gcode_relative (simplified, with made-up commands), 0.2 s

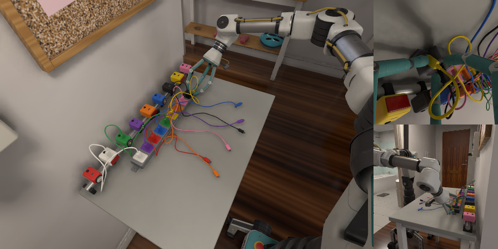R 610 -423 33, 26 67 -69, -21 74 64, 25, tips 0 -18 199, 17 10 199, -16 9 199. Base. Camera 277 201 681, 32 -53 -79, -88 -47 -4

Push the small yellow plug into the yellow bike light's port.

G91 G1 X2.4 Y-0.8 Z0.0 A0.2 B0.9 C0.0 S24.1
